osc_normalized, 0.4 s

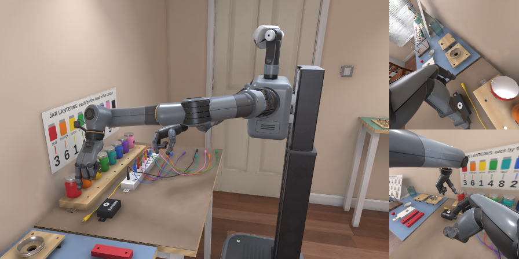R 442 341 194, -11 70 -71, 97 22 7, 13, tips 24 25 124, 25 66 125, 6 44 75, -13 40 66. L 651 520 146, 2 -23 -97, 5 -97 23, 68, tips 17 13 122, 29 -101 125, 6 -44 75, -13 -40 67. Base. Camera 76 1284 617, 23 -92 -31, -97 -25 1

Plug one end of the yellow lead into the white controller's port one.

[0.000, 0.000, 0.000, 0.000, 0.000, 0.000, 0.74, 0.000, 0.000, 0.000, 0.000, 0.000, 0.000, 0.000, 0.000, 0.000, 0.000, 0.000, 0.000, -0.001, 0.109, -0.071, 0.062, -0.035, -0.359, -0.06, -0.002, -0.081, 0.007, -0.013, 0.085, 0.008, 0.000, 0.000, 0.000, 0.000, 0.000, 0.000, 0.000, 0.000, 0.000]
